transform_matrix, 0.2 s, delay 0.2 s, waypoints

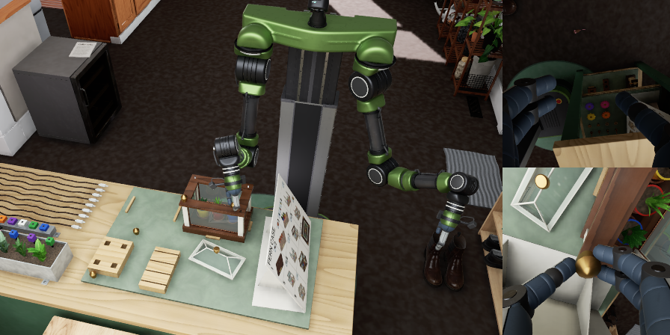R 489 -201 1054, 1 2 -100, -88 -47 -2, 17, tips 0 -18 145, 12 15 146, -12 17 146. L 435 560 994, 0 0 -100, 97 -24 0, 59, tips 0 39 145, 12 -38 147, -12 -38 147. Base. Camera 1560 82 2301, -71 -15 -69, -21 98 1
right matrix: 0.471 -0.882 0.009 0.489 -0.882 -0.470 0.024 -0.201 -0.017 -0.019 -1.000 1.054; gripper: 0.017; thumb: 0.000 -0.018 0.145; index: 0.012 0.015 0.146; middle: -0.012 0.017 0.146
left matrix: 0.241 0.971 0.001 0.435 0.971 -0.241 0.001 0.560 0.001 0.000 -1.000 0.994; gripper: 0.059; thumb: 0.000 0.039 0.145; index: 0.012 -0.038 0.147; middle: -0.012 -0.038 0.147
base: 0.000 0.000 0.000

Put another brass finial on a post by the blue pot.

right matrix: 0.493 -0.870 -0.007 0.478 -0.870 -0.493 0.002 -0.179 -0.006 0.005 -1.000 1.061; gripper: 0.002; thumb: 0.000 -0.006 0.141; index: 0.012 0.005 0.143; middle: -0.012 0.009 0.143
left matrix: 0.236 0.972 0.011 0.435 0.972 -0.236 0.000 0.559 0.003 0.011 -1.000 0.995; gripper: 0.060; thumb: 0.000 0.038 0.145; index: 0.012 -0.037 0.147
